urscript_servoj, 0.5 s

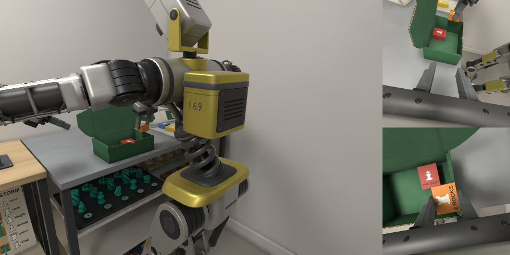R joints 98 32 -108 117 -109 74 88, 424 -89 919, 31 0 -95, 1 -100 0, 42. L joints 62 70 -65 91 -46 73 -80, 438 245 982, 0 -82 -57, -100 0 0, 40. Torso joints 409. Base. Camera -428 494 1217, 65 -71 -29, -73 -68 3
servoj([1.7096, 0.5571, -1.8838, 2.0411, -1.8995, 1.2854, 1.5422]) # right
rq_move(158) # right
servoj([1.0774, 1.2142, -1.1369, 1.5940, -0.7954, 1.2732, -1.3950]) # left
rq_move(163) # left
set_torso([0.409])
set_base([0.000, 0.000, 0.0000])

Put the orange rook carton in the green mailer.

servoj([1.7055, 0.4419, -1.8726, 2.0092, -1.8879, 1.3053, 1.6376]) # right
rq_move(181) # right
servoj([1.0756, 1.2145, -1.1371, 1.5931, -0.7942, 1.2726, -1.3976]) # left
set_base([0.000, 0.000, 0.0001])
